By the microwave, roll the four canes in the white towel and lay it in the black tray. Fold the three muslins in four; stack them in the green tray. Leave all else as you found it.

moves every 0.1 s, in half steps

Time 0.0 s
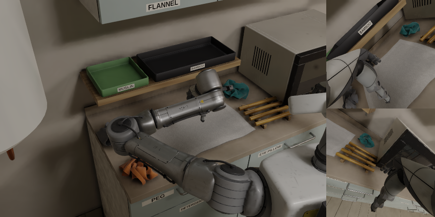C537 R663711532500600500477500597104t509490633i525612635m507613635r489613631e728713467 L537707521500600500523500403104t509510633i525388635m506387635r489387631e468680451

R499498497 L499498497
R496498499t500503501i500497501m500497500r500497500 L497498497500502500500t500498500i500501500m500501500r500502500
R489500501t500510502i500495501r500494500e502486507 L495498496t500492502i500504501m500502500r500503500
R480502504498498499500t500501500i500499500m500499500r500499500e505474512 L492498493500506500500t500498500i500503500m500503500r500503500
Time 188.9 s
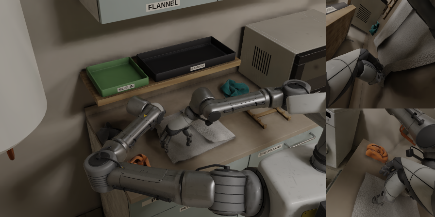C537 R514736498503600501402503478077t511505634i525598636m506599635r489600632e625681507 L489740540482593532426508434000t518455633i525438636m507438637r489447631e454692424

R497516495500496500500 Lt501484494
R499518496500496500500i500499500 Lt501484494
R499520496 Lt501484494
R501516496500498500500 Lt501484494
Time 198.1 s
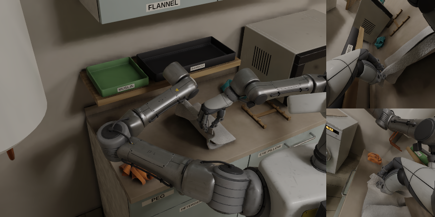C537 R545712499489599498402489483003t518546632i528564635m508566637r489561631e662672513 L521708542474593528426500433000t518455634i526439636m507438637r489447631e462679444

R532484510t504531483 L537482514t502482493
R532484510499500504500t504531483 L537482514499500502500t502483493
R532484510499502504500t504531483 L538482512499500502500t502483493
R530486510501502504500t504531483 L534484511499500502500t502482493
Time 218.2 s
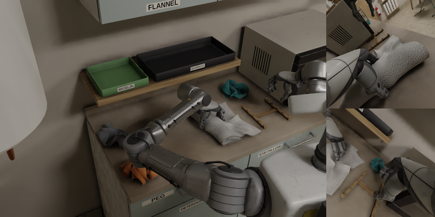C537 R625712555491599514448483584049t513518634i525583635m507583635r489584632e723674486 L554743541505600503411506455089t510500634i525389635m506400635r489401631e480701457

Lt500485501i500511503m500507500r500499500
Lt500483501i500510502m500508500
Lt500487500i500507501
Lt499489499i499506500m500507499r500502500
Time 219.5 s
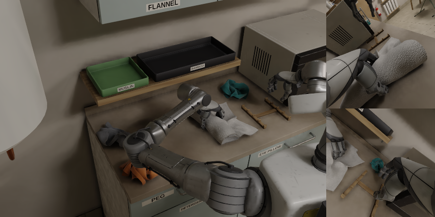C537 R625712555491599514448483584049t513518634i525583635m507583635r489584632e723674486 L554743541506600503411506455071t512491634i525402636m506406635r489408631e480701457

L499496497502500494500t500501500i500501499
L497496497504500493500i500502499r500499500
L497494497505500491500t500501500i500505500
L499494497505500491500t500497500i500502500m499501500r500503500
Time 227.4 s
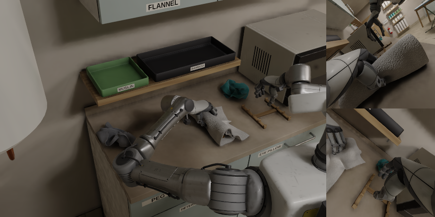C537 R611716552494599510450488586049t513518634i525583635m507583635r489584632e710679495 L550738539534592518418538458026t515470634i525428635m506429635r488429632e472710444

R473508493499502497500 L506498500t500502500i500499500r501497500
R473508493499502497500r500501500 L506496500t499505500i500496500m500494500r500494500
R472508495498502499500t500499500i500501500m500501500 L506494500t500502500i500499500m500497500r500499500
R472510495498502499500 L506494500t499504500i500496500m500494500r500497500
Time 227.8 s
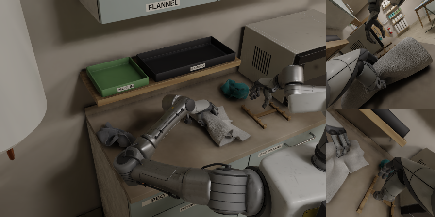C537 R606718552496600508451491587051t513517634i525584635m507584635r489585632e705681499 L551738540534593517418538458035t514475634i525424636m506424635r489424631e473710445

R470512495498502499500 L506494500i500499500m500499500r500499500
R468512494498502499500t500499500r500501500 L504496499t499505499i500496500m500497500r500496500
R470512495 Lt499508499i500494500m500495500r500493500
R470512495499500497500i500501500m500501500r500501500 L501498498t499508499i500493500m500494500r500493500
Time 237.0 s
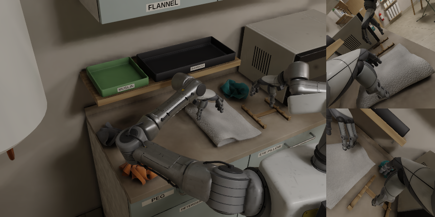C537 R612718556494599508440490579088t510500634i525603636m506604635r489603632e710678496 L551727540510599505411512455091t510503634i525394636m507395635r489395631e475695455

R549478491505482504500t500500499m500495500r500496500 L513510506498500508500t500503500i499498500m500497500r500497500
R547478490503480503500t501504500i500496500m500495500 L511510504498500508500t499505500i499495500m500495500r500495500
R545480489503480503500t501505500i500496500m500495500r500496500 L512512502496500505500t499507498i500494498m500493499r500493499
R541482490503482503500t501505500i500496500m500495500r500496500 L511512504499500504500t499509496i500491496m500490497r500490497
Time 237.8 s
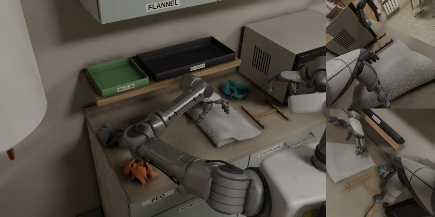C537 R628712554487599511423483562067t512509634i525592636m506592635r489592632e726669482 L555734542504600502411504455104t507522628i525376627m507375628r489375624e480694460

R512494495t500501500i500501500m501500500 L503520499
R505496497500498500500t500506500i500497500m500498500 L501522498t500501499
Rt500501500i500499500 L499524497
R497498497t500503500m500499500 L499526497
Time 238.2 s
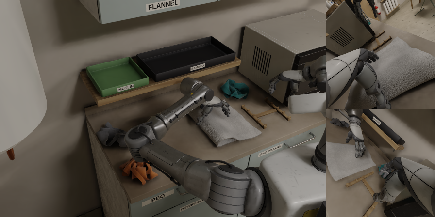C537 R629712554487599511422483561061t512513634i525590636m506590635r489590632e727668481 L556738542503600502411504455104t507524626i525374626m507374627r489373623e481697460

Rt500509500i500495500m500496500 L499528497
Rt500500501i500499500m500499500 L499526497
Rt500498500i500499500 L499522497
L499516497
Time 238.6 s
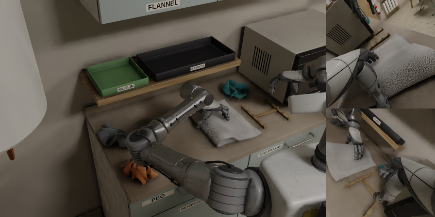C537 R629712554487599511422483561058t513514634i525588636m506588635r489590632e727668481 L556744542503600502411504455104t507523627i525374626m507374627r489373623e482700459

L499510497
L499504497
hold
Lt500499500i500501501m500501501r500501501
Li500501500m499500500r500504503
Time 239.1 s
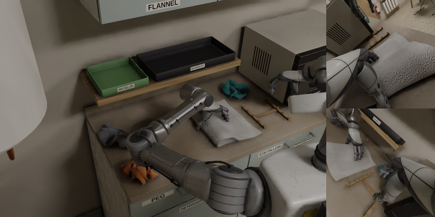C537 R629712554487599511422483561060t512513634i525588636m506588635r489590632e727668481 L556745542503600502411504455104t507523627i525375627m507374627r489374623e482701459

Lt500494502i500503501m499502500r500506504
Lt500498501i500502502m500502502r500502501
Lt500495502i500502501m500501501r500503502
L501498498t499490503i500505502m500503501
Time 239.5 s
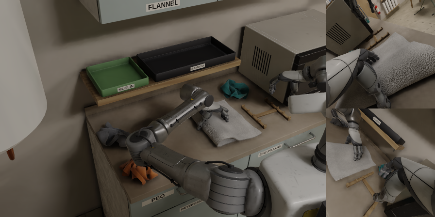C537 R629712554487599511422483561060t512513634i525588636m506588635r489590632e727668481 L556745542503600502411504455104t508519628i525377628m506376628r489378626e482701459

Lt499484504i500508503m500505501r500503502
L501496498t499486503
L503496499t499487503i500505503m500504502r500502501
L504498499t499490502i500504501r500502501
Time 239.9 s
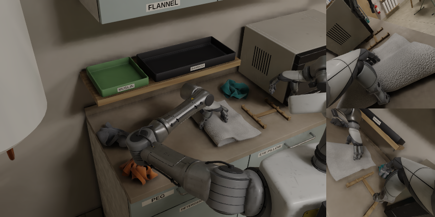C537 R629712553487599511422483561060t512513634i525588636m506588635r489590632e727668481 L556744542503600502411503455104t509508631i525385632m506381630r489381628e482700460

L504496499t498492501i500503501m500502501r500502502
L504496499t498493501i500503501m500502501r500502502
L504496499t498494501i500502501m500502501r500502501
L503496499t498496501i500503501m500502501r500502501
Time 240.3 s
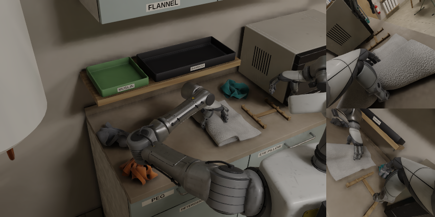C537 R629712554487599510422483561060t512513634i525588636m506588635r489590632e727668481 L557744543503600502411503455100t510502632i525388633m506384631r489384630e483700460

L501496498t498496501i500502501m500502501r500502501
Lt498494502i500507504m500507504r500503501
Lt499491503r500506501
Lt498492503
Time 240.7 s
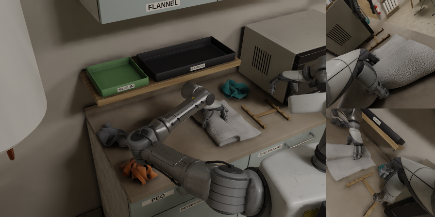C537 R629712554487599511422483561060t512513634i525588636m506588635r489590632e727668481 L557743543503600502411504455091t510498635i525393636m506390635r489388631e483700460

Lt499491503i500505502m500504502r500505500
Lt499491502i500506502m500507501r500504500
Lt499489500i500509501m500507500r500507500
Lt499489499
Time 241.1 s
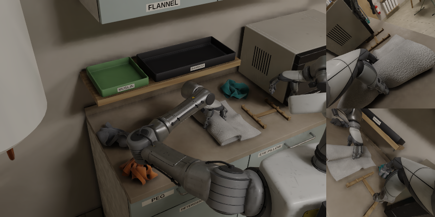C537 R629712553487599511422483561060t512513634i525588636m506588635r489590632e727668481 L557743543503600502411504455079t511493637i525399638m506396636r489395631e483700460

L501502498t499491499
Lt499492499m500502500r500502500
Lt499492499i500506500m500503500r500503500
Lt499492499r500503500
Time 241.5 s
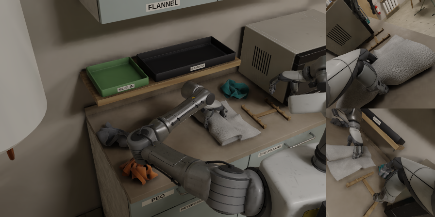C537 R629712554487599510422483561060t512513634i525588636m506588635r489590632e727668481 L557743543503600502411504455075t512490636i525400637m506398635r489398631e483700460

Lt499491499i500507499m500504500r500504500
L499500497t499490499i500508499m500505500r500505500
Lt500489499i500509500m500506500r500505500
Lt500488499i500509500m500507500r500506500
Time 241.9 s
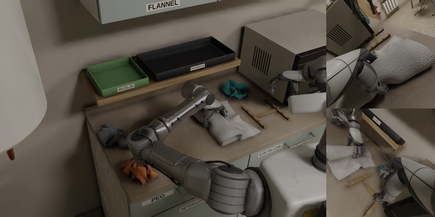C537 R629712554487599511422483561060t512513634i525588636m506588635r489590632e727668481 L557743543503600502411504455070t512489635i525403636m507402635r489402631e483700460

Lt500487499i499510500m500507500r500506500
Lt500487499
Lt500488499r500505500
Lt500491499i500507500
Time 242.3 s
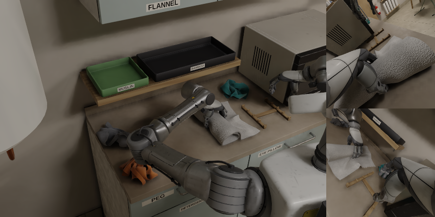C537 R629712554487599511422483561060t512513634i525588636m506588635r489590632e727668481 L557743543504600502411504455066t512487635i524406636m507405635r489406631e483700460

Lt500494499m500504500r500506500
Lt500496500i500505500
Lt500497500i500504500m500503500
R497498497 Lt500498500i500503500
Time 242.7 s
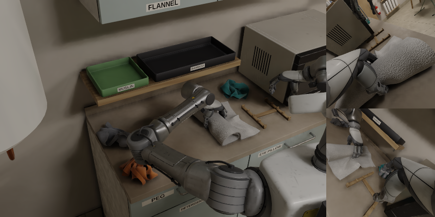C537 R629712554487599511422483561060t512513634i525588636m506588635r489590632e727668481 L557743543504600502411504455068t512490634i524407636m507406635r489409631e483700460

Li500502500
R497498497 Lt500498500m500502500
R497498497
Lt500498500i500501500m500501500
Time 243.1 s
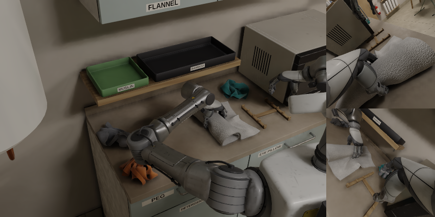C537 R629712553487599511422483561060t512513634i525588636m506588635r489590632e727668481 L557743543504600502411504455069t512492634i524407636m507406635r489410631e483700460

hold
Lt500493500i500503500m500502500
Lt501487500i500507500m500504500
Lt501480498i500510499m500506499
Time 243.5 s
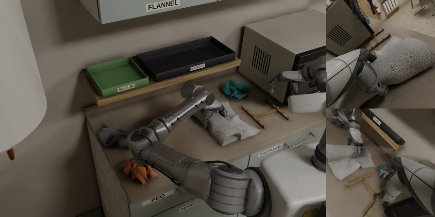C537 R629712553487599511422483561060t512513634i525588636m506588635r489590632e727668481 L557743543504600502411504455067t512490634i524408635m507407635r489410631e483700460

Lt501481498
Lt501480497i500511499m499506499r500504500
Lt501482498i500511500m499507500r500506500
L501498498t500488499i500510500m500508500r500507500
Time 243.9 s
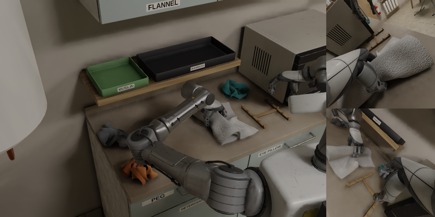C537 R629712553487599511422483561060t512513634i525588636m506588635r489590632e727668481 L557743543504600502411504455050t514478633i525414635m507411635r489413631e483700460

Lt500493500i500508500m500507500r500507500
L501500498t500492499i500508500m500507500r500506500
Lt500492499i500506500r500506500
Lt500494499i500504500
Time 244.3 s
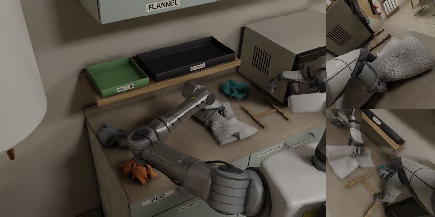C537 R629712553487599511422483561060t512513634i525588636m506588635r489590632e727668481 L558743543504600502411504455049t513481634i525416636m507414635r489417632e483700460

L499500497500500500500t500495500m500504500
Lt500496500i500502500
Lt500496500m500503500
Lt500496500
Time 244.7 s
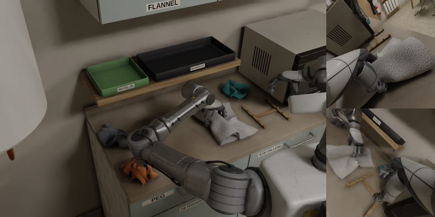C537 R629712553487599511422483561060t512513634i525588636m506588635r489590632e727668481 L558743543504600502411504455051t513483634i525417636m507415636r489419632e483700460

Li500501500
Lt500497500
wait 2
R496498494502500501500t500502500i500499500m500499500r500498500 Lm500502500
R492500491503502503500t500506500i500497500m500498500r500496500
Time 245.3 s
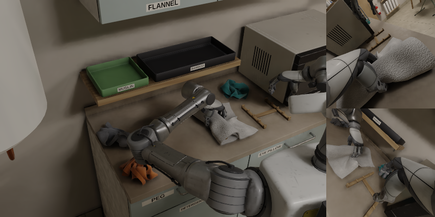C537 R629712553487598511422483561059t512513634i525588636m506588635r489589632e727668481 L558743543504600502411504455052t513484635i525417636m507415636r489419632e483700460

R488504486504504506500t500501500i500499500r500499500
R485508481506506508500t501503500i500496500m500496500r500497500e504512495
R479512474508506509500t500503500i500498500m500499500r500497500e506522494 Le503498503
R474514469511508512500t500508499i500495499m500498499r500495500
